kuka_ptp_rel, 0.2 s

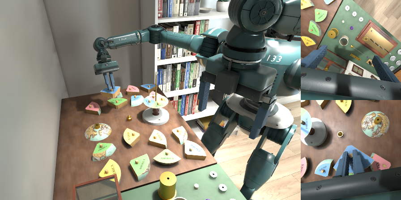R joints 110 80 -113 71 -57 86 -89, 434 -505 151, 11 46 -88, 98 -22 0, 11. L joints 130 20 -113 68 -52 98 -137, 508 124 363, 0 0 -100, 0 100 0, 110. Torso joints 316. Base. Camera 843 272 616, -55 -64 -53, -76 65 -1

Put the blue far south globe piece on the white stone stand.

R: PTP_REL {A1 -1.35, A2 -3.71, A3 1.69, A4 1.11, A5 -0.45, A6 7.37, A7 -12.96}
R: GRIP(0.0)
L: PTP_REL {A1 0.02, A2 0.04, A3 0.00, A4 0.06, A5 0.00, A6 -0.02, A7 0.02}
